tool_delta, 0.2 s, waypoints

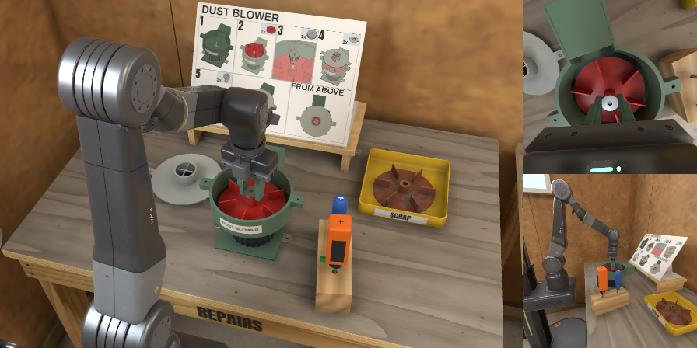R -44 862 818, 1 100 0, 88 0 -48, 27. Base. Camera 997, -2 70 71, 100 3 0

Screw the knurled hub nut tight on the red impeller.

R499500500501500551473 B500500500
